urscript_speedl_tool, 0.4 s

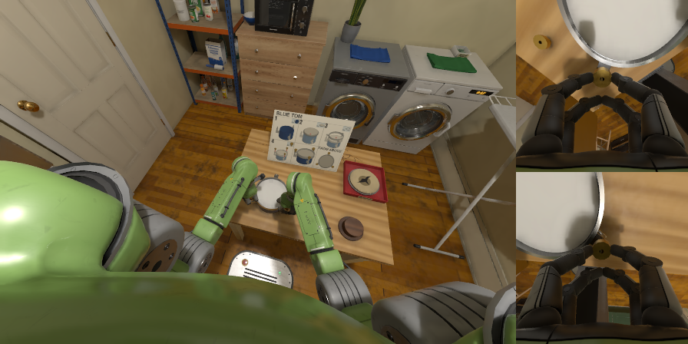R 138 767 259, -1 100 0, 99 0 -12, 21, tips 18 -19 146, 18 18 146, -18 7 142, -18 -5 142. L -48 767 318, -1 100 0, 52 0 -85, 22, tips 19 19 147, 18 -19 146, -18 -6 142, -18 6 142. Base. Camera 1638, 0 86 51, 100 0 0

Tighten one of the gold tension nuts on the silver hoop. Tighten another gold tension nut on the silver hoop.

speedl(in_tool([0.015, -0.032, 0.001, 0.00, 0.00, 2.05]), a=5) # right
rq_move(243) # right
set_thumb([0.000, 0.000, 0.000]) # right
set_index([0.000, -0.002, -0.001]) # right
set_middle([0.000, 0.000, 0.000]) # right
set_ring([0.000, 0.000, 0.000]) # right
speedl(in_tool([0.015, -0.034, 0.000, 0.01, 0.01, 2.18]), a=5) # left
rq_move(241) # left
set_thumb([0.000, 0.000, 0.000]) # left
set_index([0.000, 0.000, 0.000]) # left
set_middle([0.000, 0.000, 0.000]) # left
set_ring([0.000, 0.000, 0.000]) # left
set_base([0.000, 0.000, 0.000])
